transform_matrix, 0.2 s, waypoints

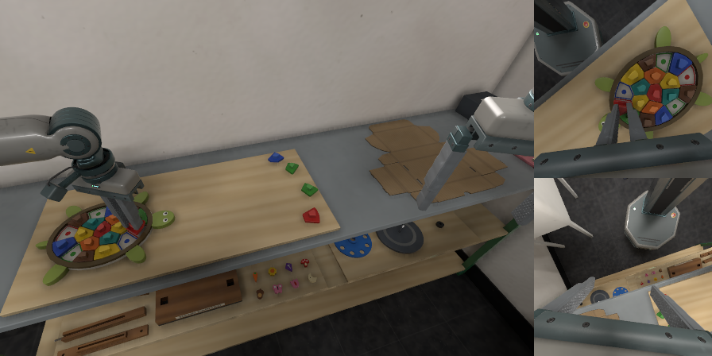R 439 -242 263, 0 0 -100, 0 100 0, 128. L 427 411 57, 0 0 -100, 2 100 0, 18. Base. Camera 134 17 572, 69 14 -71, 20 -98 0
right matrix: -1.000 0.000 -0.002 0.439 0.000 1.000 -0.002 -0.242 0.002 -0.002 -1.000 0.263; gripper: 0.128
left matrix: -1.000 0.022 -0.004 0.427 0.022 1.000 -0.001 0.411 0.004 -0.001 -1.000 0.057; gripper: 0.018
base: 0.000 0.000 0.000

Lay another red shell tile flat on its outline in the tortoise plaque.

right matrix: -1.000 0.000 -0.001 0.439 0.000 1.000 -0.001 -0.242 0.001 -0.001 -1.000 0.263
left matrix: -1.000 0.022 -0.005 0.427 0.022 1.000 -0.001 0.411 0.005 -0.001 -1.000 0.056; gripper: 0.000
